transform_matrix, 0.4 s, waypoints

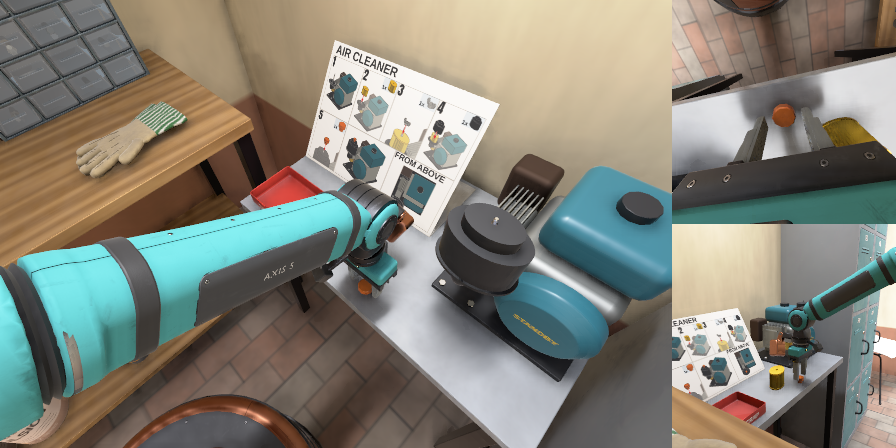R 585 -55 755, 1 0 -100, 16 99 0, 47. Camera 336 -225 1363, 44 40 -80, 59 -81 -8
matrix: -0.988 0.157 0.012 0.585 0.157 0.988 -0.004 -0.055 -0.013 -0.002 -1.000 0.755; gripper: 0.047

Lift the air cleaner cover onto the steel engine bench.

matrix: -0.951 0.157 0.266 0.588 0.150 0.988 -0.047 -0.064 -0.270 -0.004 -0.963 0.872; gripper: 0.059
